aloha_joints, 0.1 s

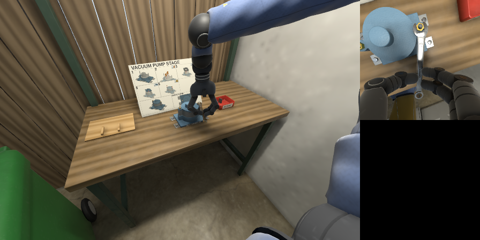R joints 136 38 -125 123 -76 27 -93, 615 -253 93, -4 -13 -99, -19 -97 13, 5, tips 0 -15 160, 15 12 162, -15 12 162. Torso joints 496. Base. Head -13 39. Camera 139 -26 473, 76 -17 -63, -22 -98 0
[2.377, 0.669, -2.186, 2.154, -1.332, 0.478, -1.630, 0.03, 0.000, -0.015, 0.160, 0.015, 0.012, 0.162, -0.015, 0.012, 0.162, 0.496, 0.000, 0.000, 0.000, -0.223, 0.680]

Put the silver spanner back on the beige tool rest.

[2.370, 0.659, -2.177, 2.148, -1.331, 0.487, -1.586, 0.00, 0.000, -0.001, 0.151, 0.015, -0.004, 0.152, -0.015, -0.001, 0.153, 0.496, 0.000, 0.000, 0.000, -0.222, 0.680]
